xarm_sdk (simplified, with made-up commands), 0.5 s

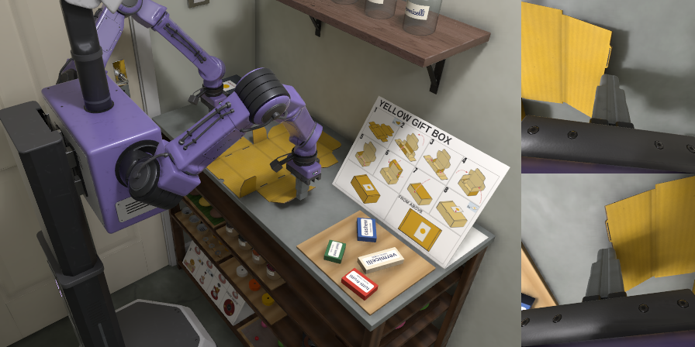R 501 -225 45, 0 -1 -100, -2 100 -1, 0. L 491 240 45, 0 1 -100, -3 100 1, 0. Base. Camera -228 -1040 980, 46 64 -62, 82 -58 1
right.set_servo_cartesian([501.4, -225.5, 44.7, -179.2, 0.1, -178.8])
right.set_gripper_position(0)
left.set_servo_cartesian([490.8, 239.7, 45.5, 179.2, 0.2, -178.6])
left.set_gripper_position(0)
base.move(0.0, 0.0, 0.0)

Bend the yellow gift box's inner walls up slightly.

right.set_servo_cartesian([501.6, -237.4, 14.9, -180.1, 0.0, -178.7])
left.set_servo_cartesian([490.6, 252.1, 15.4, 180.1, 0.1, -178.8])
